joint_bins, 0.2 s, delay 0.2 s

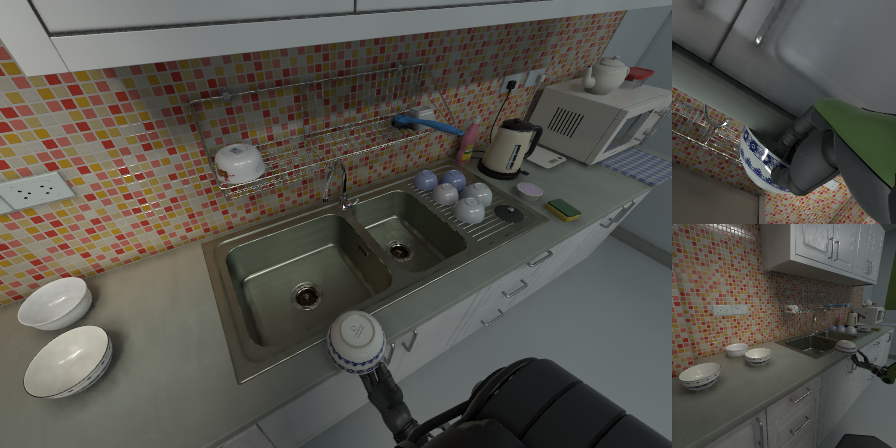R joints -18 9 47 83 -168, 297 -252 5, 53 3 85, 84 13 -53, 8, tips 17 37 123, 23 61 125, 5 59 124, -12 62 121. Torso joints 771. Base. Head -29 43. Camera 122 -40 702, 64 -35 -68, -48 -88 0

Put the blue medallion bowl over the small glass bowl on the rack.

119 129 139 111 127 46 128 128 128 128 128 128 128 128 128 128 125 128 128 128 128 128 128 128
